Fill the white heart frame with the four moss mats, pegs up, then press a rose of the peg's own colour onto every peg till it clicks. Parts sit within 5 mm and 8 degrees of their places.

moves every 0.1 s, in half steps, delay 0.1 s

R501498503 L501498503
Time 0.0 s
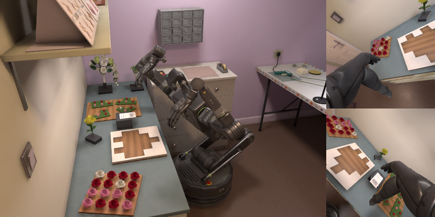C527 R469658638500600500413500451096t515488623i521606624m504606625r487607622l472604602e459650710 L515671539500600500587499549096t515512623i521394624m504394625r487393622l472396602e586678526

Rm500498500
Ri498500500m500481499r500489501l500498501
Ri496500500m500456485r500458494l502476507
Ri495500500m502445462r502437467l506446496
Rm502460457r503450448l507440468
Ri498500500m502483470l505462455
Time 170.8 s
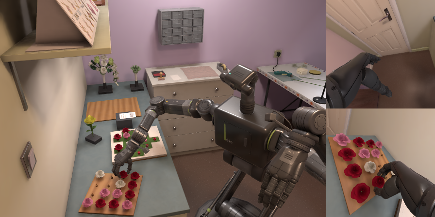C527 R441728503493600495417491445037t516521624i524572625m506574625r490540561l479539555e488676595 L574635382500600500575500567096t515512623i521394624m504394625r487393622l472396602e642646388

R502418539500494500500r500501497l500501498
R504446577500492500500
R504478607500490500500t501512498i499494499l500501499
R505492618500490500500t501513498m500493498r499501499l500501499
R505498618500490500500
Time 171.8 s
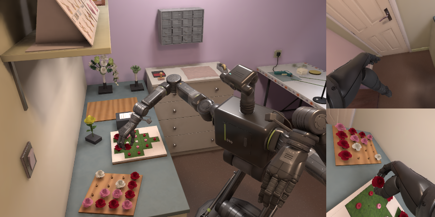C527 R443712542493600494424491435036t515521625i524571626m506573625r490543556l478541551e515650621 L574635382500600500575500567096t515512623i521394624m504394625r487393622l472396602e641646388

R504498616501490498500
R506498616500490500500
R506498616500490500500
R507498615500488500500
R504498616503488499500
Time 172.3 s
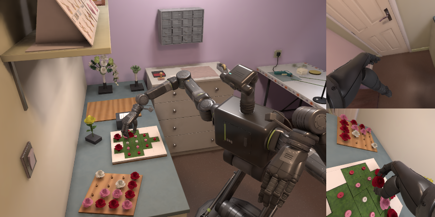C527 R444712575493600493430491429036t515521624i524571626m506573625r490543556l478542551e531648628 L574635383500600500575500567096t515512623i521394624m504394625r487393622l472396602e642646388

R505498614503490499500
R504506611500490500500
R504518607500490500500
R503532583502490501500
R501544548
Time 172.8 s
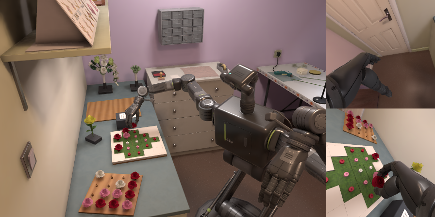C527 R445714603494600492437490423036t515521624i524571626m506573625r490543556l478542551e537656631 L575635383500600500575500567096t515512623i521394624m504394625r487393622l472396602e642646388

R501540514
R500522500
hold
hold
hold
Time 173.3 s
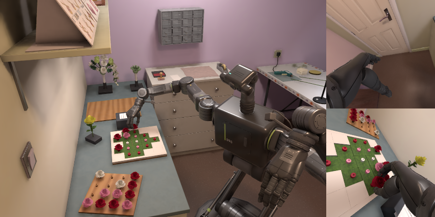C527 R446721610494600493439491421036t515521624i524571626m506573625r490543556l478542551e536659631 L574635383500600500575500567096t515512623i521394624m504394625r487393622l472396602e642646388

hold
hold
R502498496
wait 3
R501504498t502521494i499489497m499489496l500500501
R503510499t503528492i498486496m499486495
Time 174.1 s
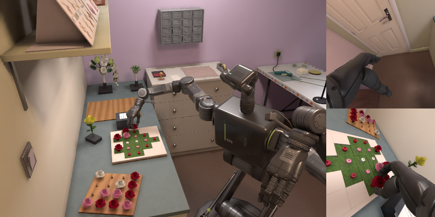C527 R446721610494600493439491421036t515521624i524571626m506573625r490543556l478542551e536659631 L574635383500600500575500567096t515512623i521394624m504394625r487393622l472396602e642646388

R503518499m500486495
R501520498t501514496i499493499m500494499l501500500
R501530498t500508498i500496500m500497501
R498538499t499503500i500499501m500500502r500500501l501500501
R497546501502498496500t499498501i500503501m500503503r500499503l501499502
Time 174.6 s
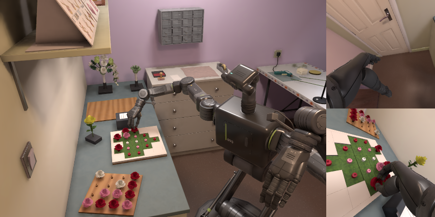C527 R446723610493599493439490422014t516534622i523562624m506563621r489543556l478542551e536660631 L576635382500600500575500567096t515512623i521394624m504394625r487393622l472396602e642646388

R497552501t500498500m501502502r500498504l501499503
R496550503
Rt500500501r500499503l500499502
hold
hold
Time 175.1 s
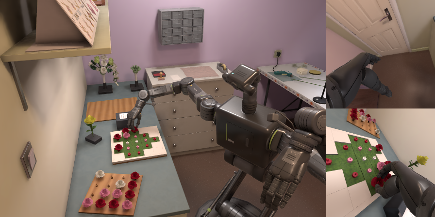C527 R446724609493599493439490422023t516529622i523565625m506570624r490541561l478540555e535661631 L576635382500600500575500567096t515512623i521394624m504394625r487393622l472396602e641646388

hold
R499534502
R499526502m500497500l501500501
R499516502
R499506502
R497498501
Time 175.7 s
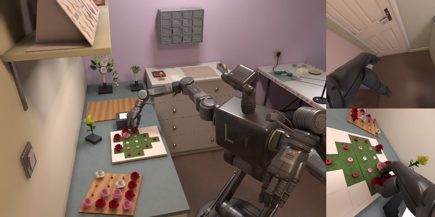C527 R446724609494600494439491421023t517530622i523565625m506570625r490541562l479540556e535660631 L575635382500600500575500567096t515512623i521394624m504394625r487393622l472396602e641646388

R497492501r500500499l500500499
R498492499
Rt498503500i500498500m500497500
hold
Ri500497500r500501499l501501499
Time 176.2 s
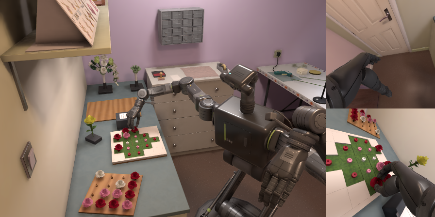C527 R446723610495600493439491421021t517529624i523564625m506566624r490541561l478540555e535660631 L575635383500600500575500567096t515512623i521394624m504394625r487393622l472396602e642646388

Rt499504499m500498500r500501498
R500502500i500497499r500501498l500501498
R500506500t499504499
R500508500t499502500i500499500m500499500
Rt498494501i500507501m500506501r500500502l501499502
R500498500t498486501i500515501m500513501r500498504l500499503
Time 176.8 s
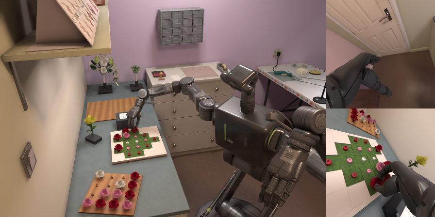C527 R446723610494600493439491421019t517530624i523563625m506565625r490542559l478541553e536660631 L575635383500600500575500567096t515512623i521394624m504394625r487393622l472396602e642646388

R500478500t498483500i500517500m500515500r500499503l501498504
R496456486500502500500t499486500m500510500r500500502l501498503
R490438463501504498500t500494500r500500502l501499503
R479444434501506498500r500500502
R469468409501508498500r500500502
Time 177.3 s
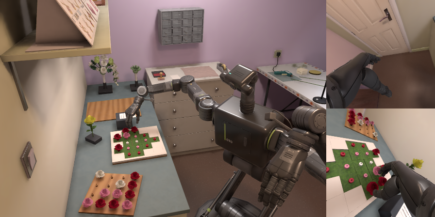C527 R445714606495600494438492422053t515513624i523581625m506581625r490541564l479538558e536657631 L575635383500600500575500567096t515512623i521394624m504394625r487393622l472396602e641646388

R464490394501510498500r500500502l500501501
R464498390501510498500
R464498390501510498500
R465498391501510498500
R464498393503510499500
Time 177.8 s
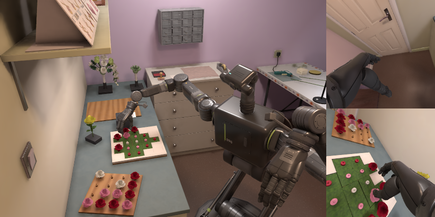C527 R435712580496600495431494428053t515513624i523581625m506581625r490541566l479539560e525653627 L574635383500600500575500567096t515512623i521394624m504394625r487393622l472396602e641646388

R464498393503510499500
R465498391501510498500
R465498391501510498500
R464498393501510498500
R464498393501510498500
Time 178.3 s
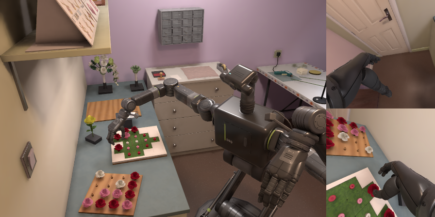C527 R426712553498600497426497433053t515513624i523581625m506581625r490541566l479539560e508656618 L574635383500600500575500567096t515512623i521394624m504394625r487393622l472396602e641646388

R464498393501510498500
R464498393502510501500
R464498393502510501500
R466498393503510499500e439534411
R466500393503510499500
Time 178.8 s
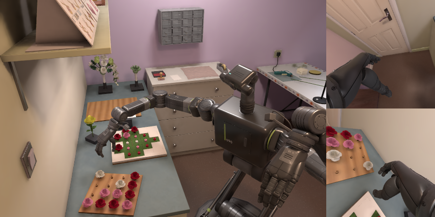C527 R417712529499600498421498439053t515513624i523581625m506581625r490541566l479539560e491668601 L574635382500600500575500567096t515512623i521394624m504394625r487393622l472396602e641646388

R466506398503510499500
R475522416500508500500
R486536450
R494536481501502503500
hold
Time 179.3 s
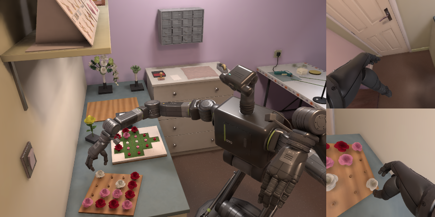C527 R409717506500600500416500445053t515513624i523581625m506581625r490541566l479539560e480674580 L574635382500600500575500567096t515512623i521394624m504394625r487393622l472396602e641646388

R502504501
R504498502500500500500
hold
R502498501
R504508502495500504500
R507522504494500508500
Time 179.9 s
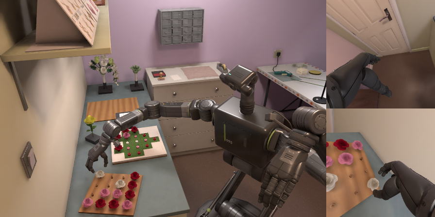C527 R409719506500600500416500445053t515513624i523581625m506581625r490541566l479539560e480675579 L574635382500600500575500567096t515512623i521394624m504394625r487393622l472396602e641646388

R507532504493500510500
R504534500493500510500t500503500i500497500m500497500
R502530501t500505500i500495500m500495500
R500522500t500505500i500495500m500495500
R500510500t500504500i500495500m500495500
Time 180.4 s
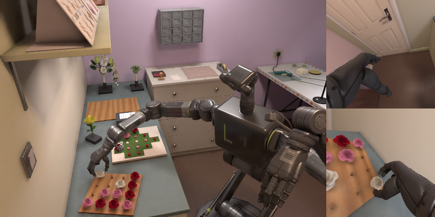C527 R410727506493600495416492446048t515515625i523578625m506578625r490541566l479539560e482677583 L574635382500600500575500567096t515512623i521394624m504394625r487393622l472396602e641647388

Rt500504500i500495500m500495500
Rt500504500i500496500m500495500
Rt500499500i500496500m500501500
Rt500501500i501500500m500499500
Rt500507499i500498500m500496499r500500499l500500499
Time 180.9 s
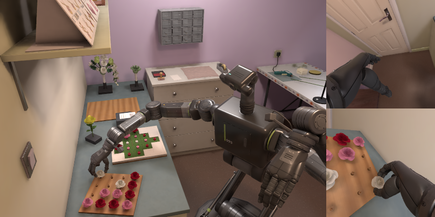C527 R410728506493600495416492446040t515518625i524572625m506573626r490541566l479539560e482678583 L574635382500600500575500567096t515512623i521394624m504394625r487393622l472396602e641646388

Rt501513498i499496499m500493498r500500497l500500497
Rt501511498m500494498l501500497
Rt500511498i499494499m500493498r500500497
Rt500511498r500500497l501501498
Rl501500498
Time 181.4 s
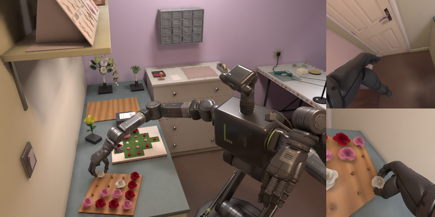C527 R410729506493600495416492446037t516520624i523571625m507573625r490541562l479539557e482678583 L574635382500600500575500567096t515512623i521394624m504394625r487393622l472396602e641646388

R503498504t500512498r500500497l500500498
Rl500500498
Rr500501497l500500498
R502498501m499493498l500501498
hold
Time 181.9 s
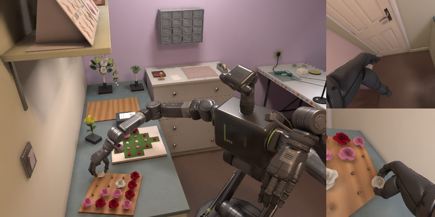C527 R410728506493600495416492446037t515520624i523571625m507573625r490541558l479540553e482678583 L574635382500600500575500567096t515512623i521394624m504394625r487393622l472396602e641646388

Rr500501498l500501499
hold
hold
R502482501r499501499l500501499
R502460501
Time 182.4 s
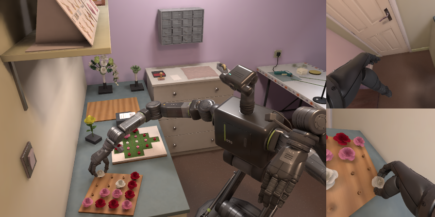C527 R410728506493600495416492446037t515520624i523571625m506573625r490542556l478541552e482678583 L574635382500600500575500567096t515512623i521394624m504394625r487393622l472396602e641646388

R503430506500498500500
R508416515500494500500
R518430546500492500500
R531458578500490500500
R539482600500488500500t500513498m501492498
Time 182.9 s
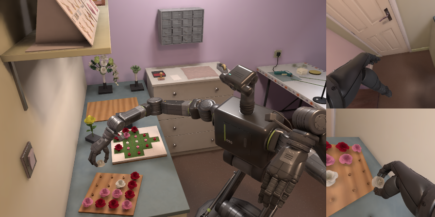C527 R412713512493600495419492443037t515520624i523571625m506573625r490543556l478542551e483673588 L574635382500600500575500567096t515512623i521394624m504394625r487393622l472396602e641646388

R539492605500486500500t500515497i500494499
R539496605500486500500m500491498
R542498604500488500500
R541498601500488500500
R540498603501488498500
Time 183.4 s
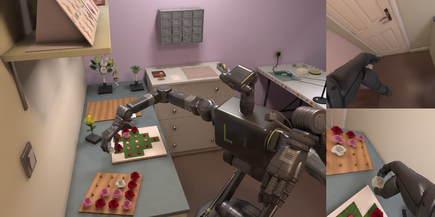C527 R422712538493600494425491434029t515525624i524568625m506570625r490543556l478542551e498663609 L574635382500600500575500567096t515512623i521394624m504394625r487393622l472396602e641647388

R541498606501486498500t501508498i499495499m500495499e566458551
R542498604500486500500t501505499i499495499m500496499e568470547
R536496590498488499500t500495503i500499501m500499502r500498510l501497509e558476536
R521498550t499494503i501500501m500499502e532484517
Rt499497503i501499502m500498502e507498504
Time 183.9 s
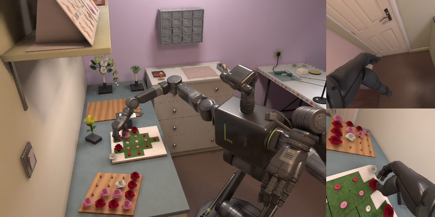C527 R431712562494600493433491427013t516534623i523562625m506562624r490541561l479539556e514653621 L575635383500600500575500567096t515512623i521394624m504394625r487393622l472396602e641646388

Rt500502501i500497501m500496501
Rt500505500i500495500m500495500
Rt500506500i500493500m500494500
Rt500505500i500494500m500494500
Rt500502500m500497500
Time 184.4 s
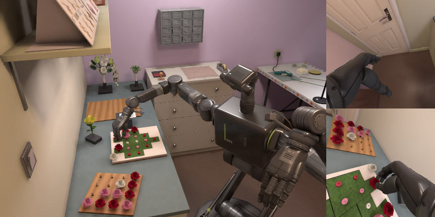C527 R432712562495600493433491426004t515537625i524557626m506555626r490541566l479539560e515653622 L574635383500600500575500567096t515512623i521394624m504394625r487393622l472396602e641646388

R497498489500504500500t500493500i500508500m500509500
R491498475501510498500t500487500i500513500m500516500
R481498451505518496500t500483500i500515500m500519500
R471498432506528494500t500482500i500519500m500518500
R466504420506532494500t500487500m500513500
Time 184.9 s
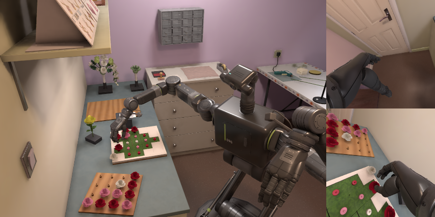C527 R429712556496600495427494432031t515524625i524569626m506571626r490541566l479539560e512653620 L574635383500600500575500567096t515512623i521394624m504394625r487393622l472396602e641646388

R466512420506534494500
R472524437506530497500
R484534462504520497500
R496528486503510499500t500499500
R501514498
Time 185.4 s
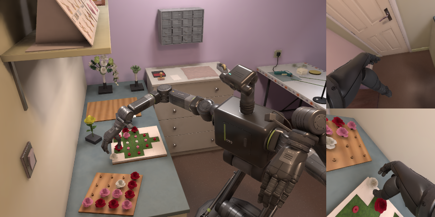C527 R422718541501600500413501451052t515513625i524580626m506581626r490541566l479539560e498663610 L574635382500600500575500567096t515512623i521394624m504394625r487393622l472396602e641646388

hold
R502498501499500502500
hold
hold
R503512499
